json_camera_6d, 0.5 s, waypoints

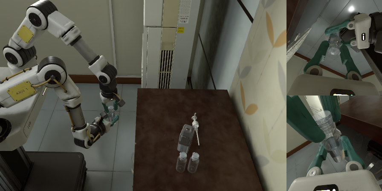R -144 98 1150, 50 -42 76, 86 36 -36, 28. L -145 57 1105, -1 73 69, -90 29 -32, 24. Camera 870, 1 -73 -69
{"right": {"position": [-0.144, 0.098, 1.150], "rotation": [0.121, -0.835, -0.537, 0.859, 0.359, -0.364], "gripper": 0.028}, "left": {"position": [-0.145, 0.057, 1.105], "rotation": [0.427, 0.624, -0.654, -0.904, 0.285, -0.318], "gripper": 0.024}}

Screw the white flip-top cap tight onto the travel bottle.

{"right": {"position": [-0.144, 0.098, 1.150], "rotation": [0.121, -0.835, -0.537, 0.859, 0.359, -0.364], "gripper": 0.022}, "left": {"position": [-0.145, 0.056, 1.106], "rotation": [-0.300, 0.652, -0.696, -0.954, -0.214, 0.210], "gripper": 0.014}}
